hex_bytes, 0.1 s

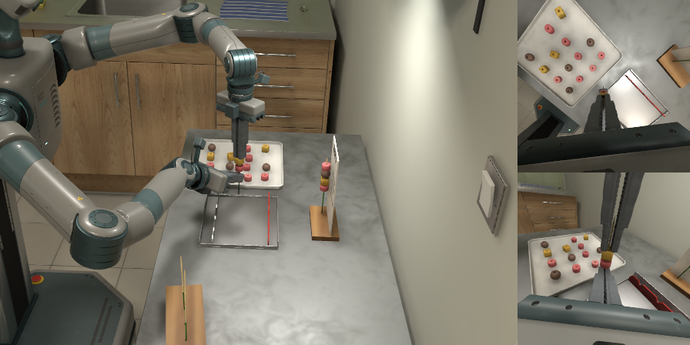R -29 944 1545, 56 43 70, 78 0 -62, 2. L -26 870 1549, 0 100 -1, 79 -1 -61, 6. Base. Camera 1005, 2 51 86, 100 -3 0

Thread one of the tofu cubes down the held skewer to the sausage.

800800800800800800FFF800800800800800800EF9800800800
